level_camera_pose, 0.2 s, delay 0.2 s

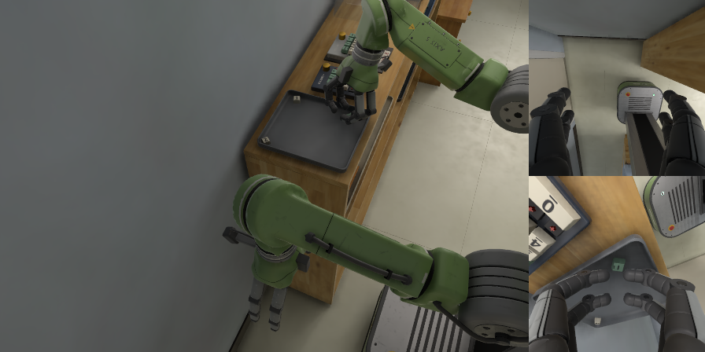R 119 722 660, -26 95 -17, 55 0 -84, 16, tips 18 -16 131, 18 16 131, -18 16 130, -18 -16 130. L -33 687 248, 0 100 0, 43 0 90, 126, tips 18 74 147, 18 -74 147, -18 -74 147, -18 74 147. Base. Camera 749, -8 82 56, 100 9 0
R530680415474595483555500416016t500500500i500500500m500500500r500500500 L492672312500600500543500590126t500500500i500500500m500500500r500500500 B500500500

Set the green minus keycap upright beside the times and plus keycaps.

R530681414475595483556500417016
